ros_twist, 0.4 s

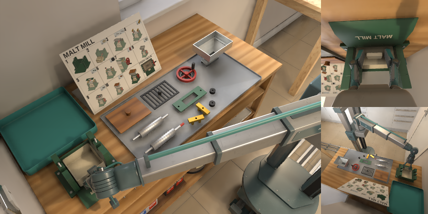R 847 -472 48, 0 -56 -83, 100 0 0, 54. Base. Camera 909 -20 970, -39 -46 -79, -76 65 -1

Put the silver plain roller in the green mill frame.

twist: {linear: {x: -0.012, y: 0.041, z: 0.028}, angular: {x: 0.03, y: -0.03, z: -0.04}}
gripper: {position: 0.054}
cmd_vel: {linear: {x: 0.000, y: 0.000}, angular: {z: 0.000}}
